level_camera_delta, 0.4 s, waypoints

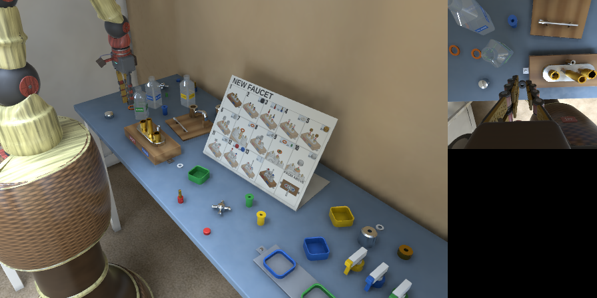R -363 668 1253, -1 100 1, 62 1 -78, 16. Base. Camera 809, 0 59 81, 100 0 0

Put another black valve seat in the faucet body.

R553512437499500499494 B500500500
